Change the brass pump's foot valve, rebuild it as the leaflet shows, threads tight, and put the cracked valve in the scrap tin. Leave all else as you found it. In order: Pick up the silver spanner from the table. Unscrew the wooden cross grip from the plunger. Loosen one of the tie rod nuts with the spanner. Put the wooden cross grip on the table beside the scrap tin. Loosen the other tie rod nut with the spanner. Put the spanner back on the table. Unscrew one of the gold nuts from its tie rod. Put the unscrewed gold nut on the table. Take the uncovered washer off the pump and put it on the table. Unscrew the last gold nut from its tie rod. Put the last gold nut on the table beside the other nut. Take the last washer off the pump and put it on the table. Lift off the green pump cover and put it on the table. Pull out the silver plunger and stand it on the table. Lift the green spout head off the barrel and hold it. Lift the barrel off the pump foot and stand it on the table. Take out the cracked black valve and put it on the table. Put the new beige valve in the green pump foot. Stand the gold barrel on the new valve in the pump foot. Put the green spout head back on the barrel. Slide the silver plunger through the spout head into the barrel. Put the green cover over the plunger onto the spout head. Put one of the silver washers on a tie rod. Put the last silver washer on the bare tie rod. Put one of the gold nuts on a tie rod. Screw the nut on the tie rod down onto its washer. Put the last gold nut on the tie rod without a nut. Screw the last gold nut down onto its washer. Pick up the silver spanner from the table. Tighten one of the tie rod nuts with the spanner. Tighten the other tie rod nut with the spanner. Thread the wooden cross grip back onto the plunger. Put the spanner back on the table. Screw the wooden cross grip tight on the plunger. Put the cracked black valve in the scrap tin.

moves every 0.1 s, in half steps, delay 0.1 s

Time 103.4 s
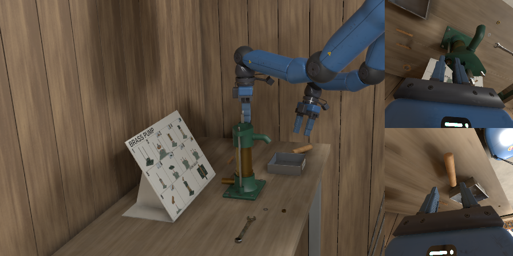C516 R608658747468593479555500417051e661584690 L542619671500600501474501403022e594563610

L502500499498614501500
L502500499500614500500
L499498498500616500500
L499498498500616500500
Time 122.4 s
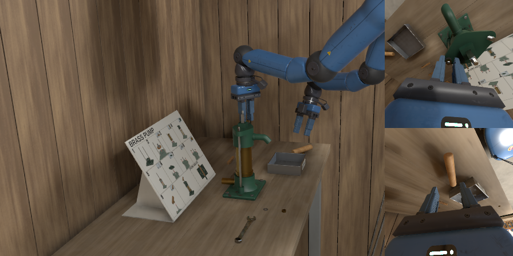C516 R608658747468593479555500417051e661584690 L542618670500600500406500465021e594563610

L500498500500610500500
L500500500500604500488
L502500499500566500500
hold
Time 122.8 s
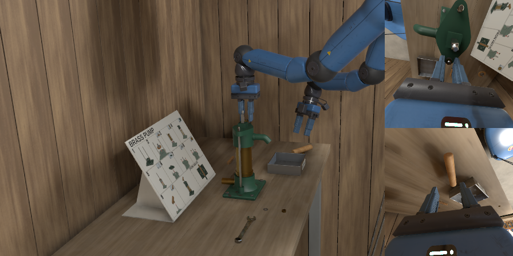C516 R608658747468593479555500417051e661584690 L542618671500600500411500545021e594563610

hold
L502500499500500500500
hold
L502500499500492500500
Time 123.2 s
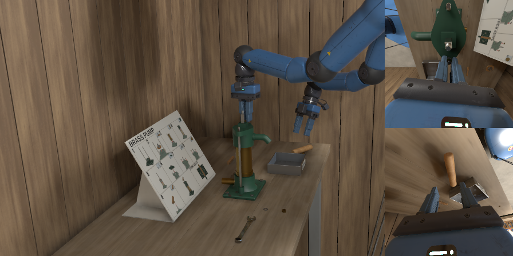C516 R608658747469593479555500417051e661584690 L542618671500600500416500554012e594563610

L502500499500454500500
L502500499500416500500
L502500499500398500500
L502500499500394500500
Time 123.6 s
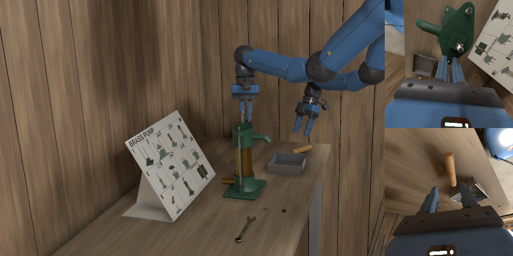C516 R608658747469593479555500417051e661584690 L542618671500600500401500513012e594563610

L502500499500394500500
L502500499500394500500
L501500497500394500500
L501500497502394499500
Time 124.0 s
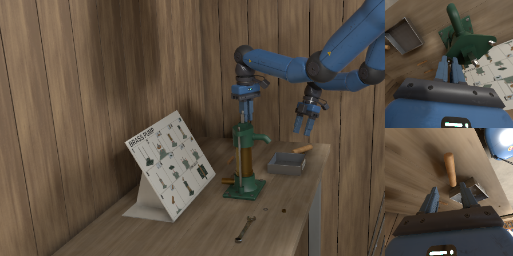C516 R608658747468593479555500417051e661584690 L542618671500600500422500438012e594563610

L501500497502394499500
L501500497499394498500
L501500497499394498500
L501500497500394500500
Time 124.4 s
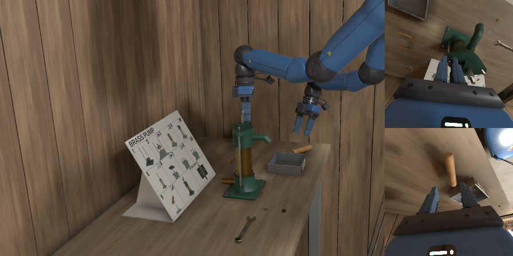C516 R608658747468592479555500417051e661584690 L542618671500600500490500400012e594563610

L501500497500394500500
L501500497500394500500
L501500497500394500500
L501500497500394500500
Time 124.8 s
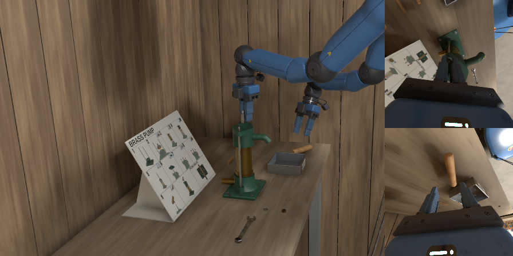C516 R608658747468592479555500417051e661584690 L542618671500600500565500424012e594563610

L499500498500394500500
L501498497499394498500
L501498497500394500500
L501498497500402500500
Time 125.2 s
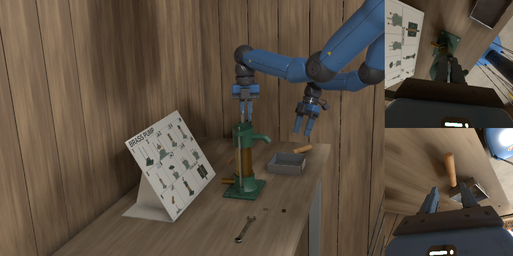C516 R608658747469593479555500417051e661584690 L542618671500600500600500494012e594563610

L501492497500438500500
L501482497
L501478497
L501482497500500500500
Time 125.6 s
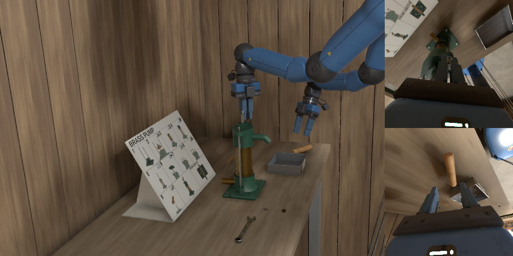C516 R608658747469593479555500417051e661584690 L542616671500600500595500531012e594563610

L500488500
hold
hold
hold
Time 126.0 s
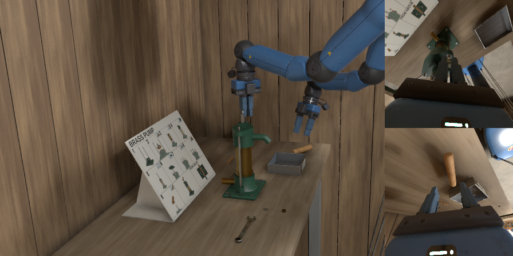C516 R608658747468593479555500417051e661584690 L542614670500600500595500531012e594563610

hold
L501492497
L505482496500502500500
L516482485499512498500
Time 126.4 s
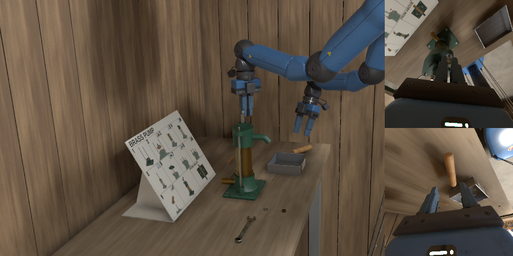C516 R608658747468593479555500417051e661584690 L542613670500600500595500531012e594563610

L528490467499524498500
L537508442501536497500
L540524423501546497500
L533536411500552500500
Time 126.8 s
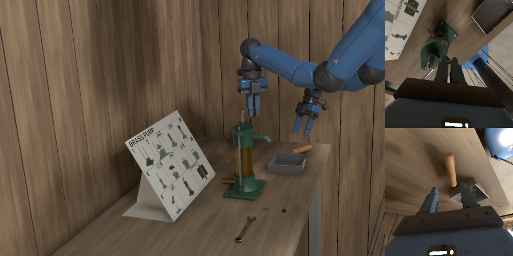C516 R608658747468592479555500417051e661584690 L548613661501600501599499510012e598570604

L525546408500554500500
L519558413499554498500
L513566419497554499500
L508570423498552501500
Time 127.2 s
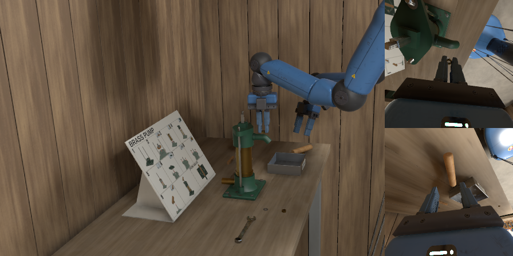C516 R608658747468592479555500417051e661584690 L554624642501600501595499470012e608581589

L509574425500552500500
L509574425500552500500
L509574425501552502500
L509576425501552502500
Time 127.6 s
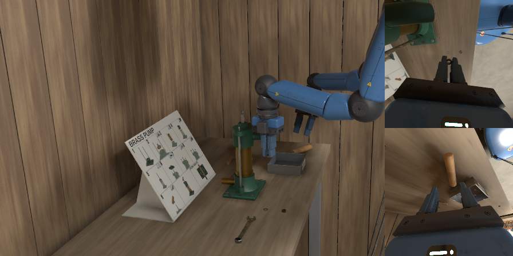C516 R608658747468592479555500417051e661584690 L555640625501600500576499435012e616586577

L508576428501552502500
L508574428500552500500
L508574428500550500500
L507574432501548502500
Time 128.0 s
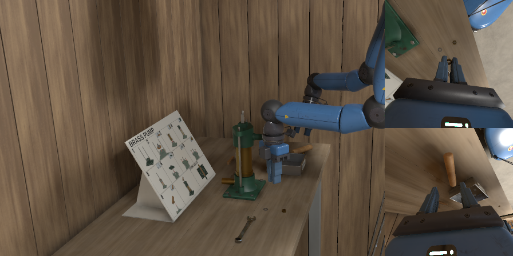C516 R608658747468592479555500417051e661584690 L557657609501600500545500411012e623589568

L507572441499544503500
L505562455499532503500
L503550471500520500500
L503544486500510500500
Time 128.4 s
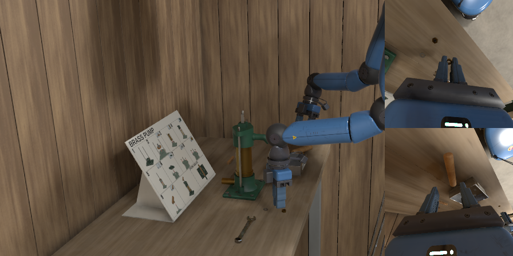C516 R608658747468593479555500417051e661584690 L558672598500600500519500402012e627590565

L500540496
L500532500
L498520501500500500518
L500510500
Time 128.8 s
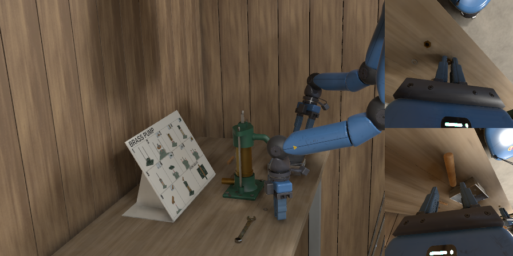C516 R608658747468593479555500417051e661584690 L558680597501600500516500401012e625589566

hold
hold
hold
hold
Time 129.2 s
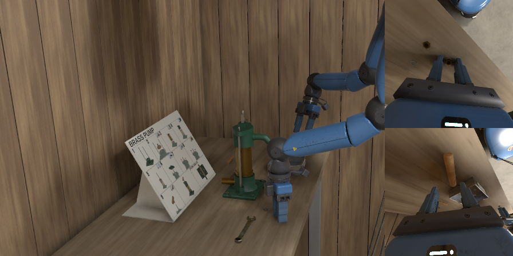C516 R608658747468593479555500417051e661584690 L558681597501600500516500401030e624589566

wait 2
L500486500
L500472500
L500460504
L500452511500502500500
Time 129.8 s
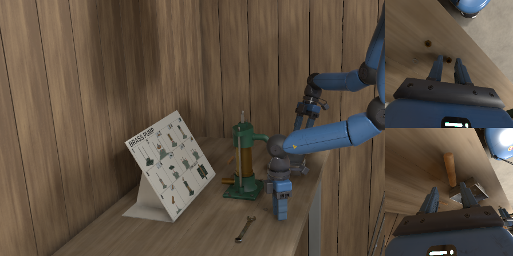C516 R608658747468593479555500417051e661584690 L558678597501600500516500401030e626589565

L497438529
L495426545500502500500
L491420558500504500500
L492420566502506499500
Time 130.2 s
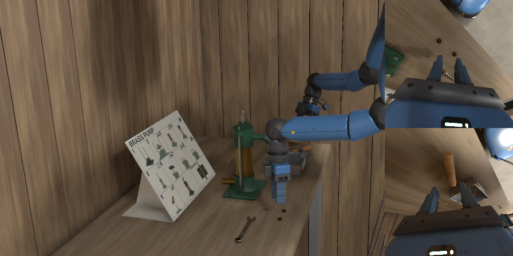C516 R608658747468593479555500417051e661584690 L558664603500600500515500401030e627590565

L491420568
L491420568499504498500
L489420569500506500500
L490420571502506499500
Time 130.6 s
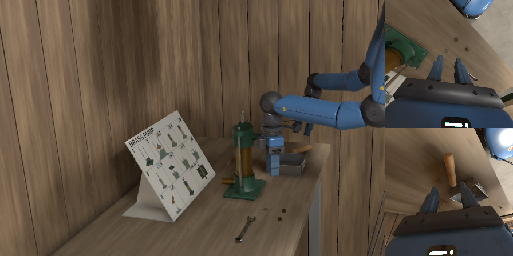C516 R608658747468593479555500417051e661584690 L556647617500600500511500401030e621588571

L490422571
L490424571502504499500
L491426575
L491430579502504499500
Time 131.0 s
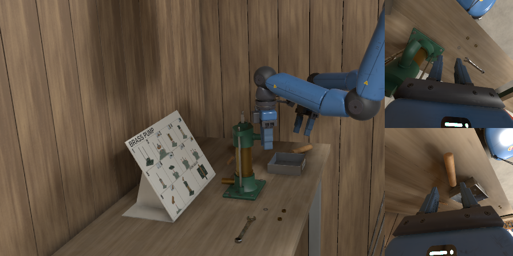C516 R608658747468593479555500417051e661584690 L554629633500600501507501400030e613585580

L488438582
L486446588499502498500
L481452592
L476458590500502500500
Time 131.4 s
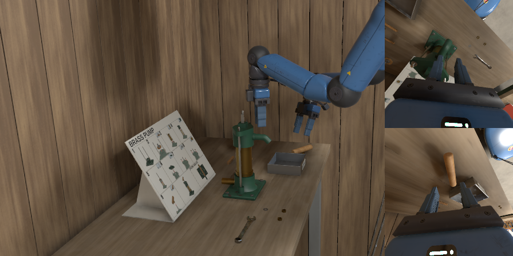C516 R608658747468593479555500417051e661584690 L551616651501600502505502400030e604577594

L469470577498504501500
L466482561498504501500
L471500535501504502500
L480516515501504502500
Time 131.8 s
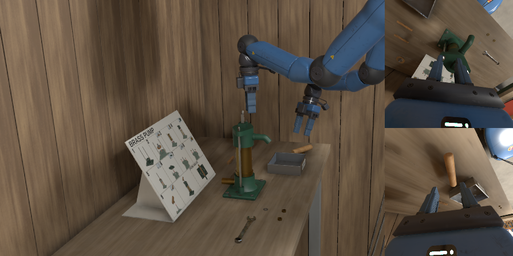C516 R608658747469593479555500417051e661584690 L545609668501600500503500400030e595565609

L489524504
L496522500
L499514498
hold
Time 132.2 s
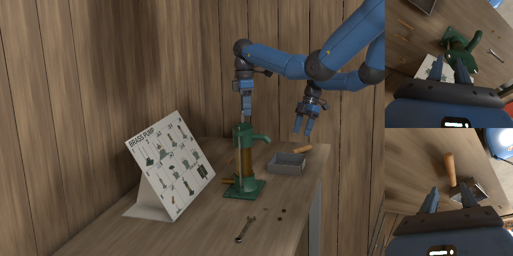C516 R608658747468593479555500417051e661584690 L542613671501600500501500400030e593562610

hold
hold
hold
L500506500
L501516502501500502500
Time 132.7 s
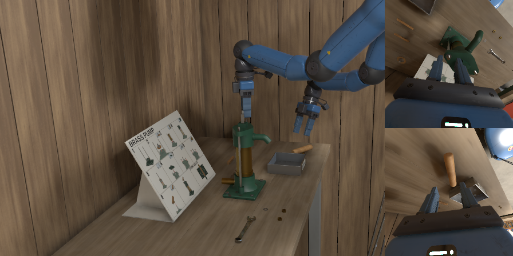C516 R608658747468592479555500417051e661584690 L542614671500600500501500400030e593563610

L501526502
L500532500
L500526500
L500516500
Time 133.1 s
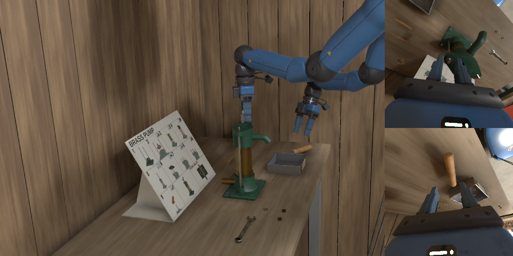C516 R608658747468593479555500417051e661584690 L542619671500600500501500400030e594563610

L500506500
hold
L500504500500500500480
hold
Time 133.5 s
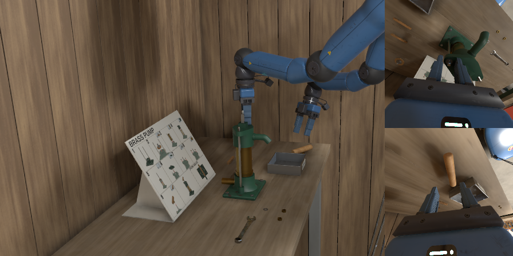C516 R608658747468592479555500417051e661584690 L542621671500600500501500400030e594563610

hold
hold
hold
hold
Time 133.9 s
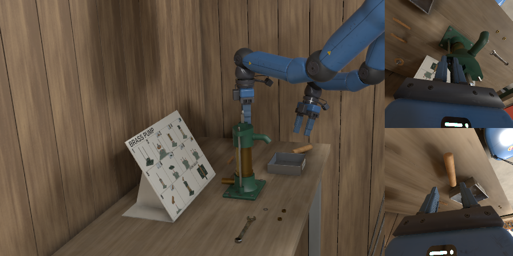C516 R608658747468592479555500417051e661584690 L542621671500600500501500400014e594563610

L500504500500500500496
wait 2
L500490500
L502474499
L502462499
L505460496
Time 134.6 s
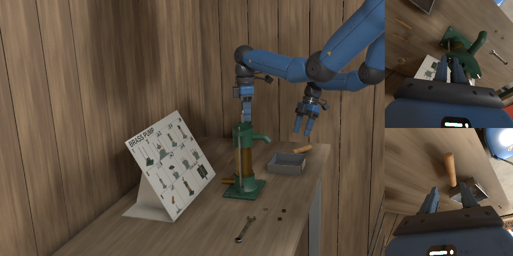C516 R608658747469593479555500417051e661584690 L542617671500600500501500400014e594563610

L517470483501504497500
L530484462501508497500
L535504436501512497500
L532522414501516497500
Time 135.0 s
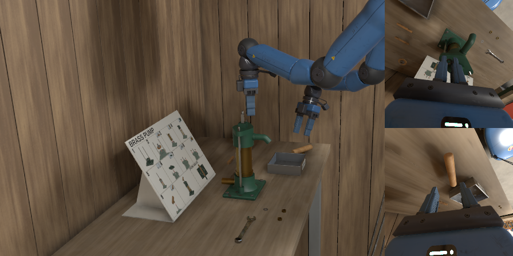C516 R608658747468592479555500417051e661584690 L546612665500600501497501400014e596567607

L526536403499518498500
L517548403500518500500
L506560407500518500500
L497568413498516501500
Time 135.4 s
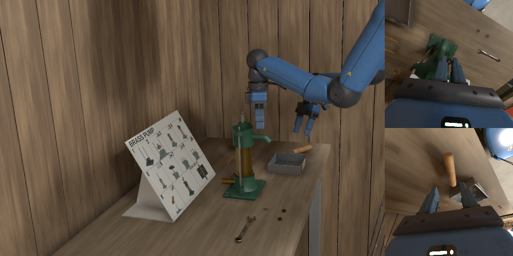C516 R608658747468592479555500417051e661584690 L551621645501600502484502401014e605579591

L495570418498516501500
L495570418498516501500
L494572416499516503500
L494572416501516502500
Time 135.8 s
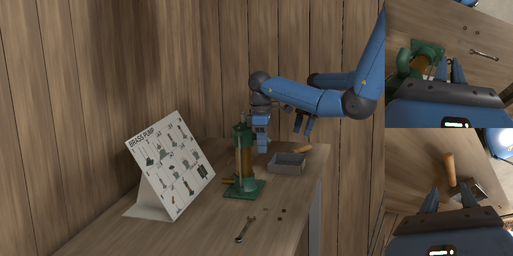C516 R608658747468592479555500417051e661584690 L550636627501600501472501404014e612585579

L495572418501514502500
L493572419499514503500
L493572419498516501500
L494572421498516501500
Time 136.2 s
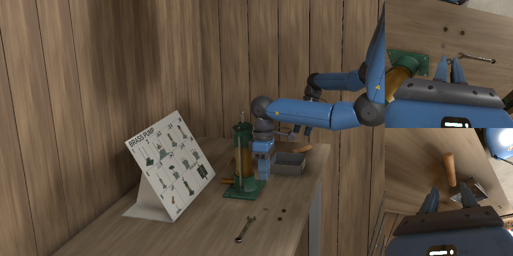C516 R608658747468592479555500417051e661584690 L548653608501600501461501408014e618588571

L495574422499514503500
L494572427499514503500
L497566443499510503500
L498556462501506502500
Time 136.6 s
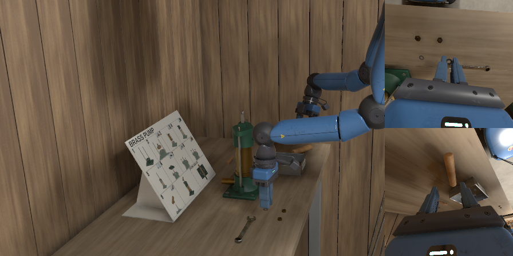C516 R608658747468592479555500417051e661584690 L547669592500600501451501413014e620589566

L499548481500504500500
L500542494
L499534498
L498522501500500500516
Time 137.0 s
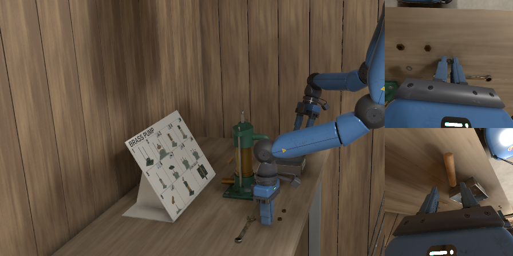C516 R608658747468593479555500417051e661584690 L547679588500600501449501414014e617588566

L500510500
hold
hold
hold
